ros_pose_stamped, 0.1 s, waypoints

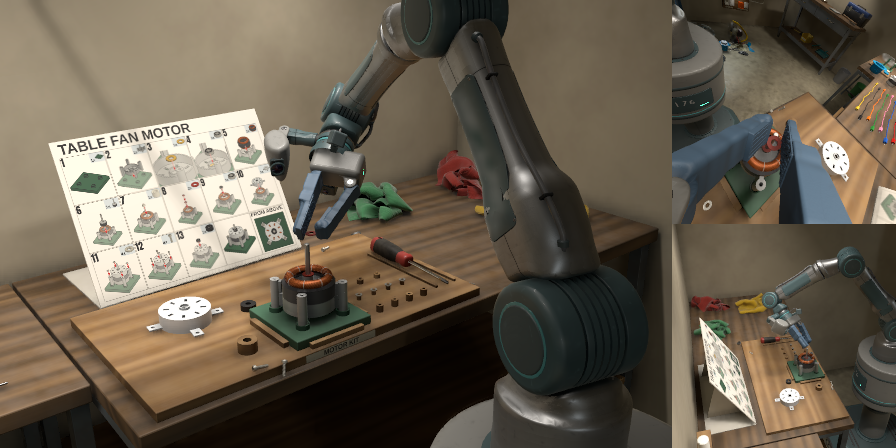R 491 56 169, -47 67 -57, 76 64 12, 16. Base. Camera -441 611 579, 78 -51 -35, -56 -83 -2
pose: {position: {x: 0.4910, y: 0.0563, z: 0.1690}, orientation: {x: -0.349, y: -0.816, z: -0.240, w: 0.394}}
gripper: {position: 0.0160}
base: {forward: 0.0000, left: 0.0000, turn_left: 0.000}

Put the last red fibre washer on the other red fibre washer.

pose: {position: {x: 0.4836, y: 0.0669, z: 0.1649}, orientation: {x: -0.349, y: -0.816, z: -0.240, w: 0.394}}
gripper: {position: 0.0141}
base: {forward: -0.0001, left: -0.0001, turn_left: 0.000}
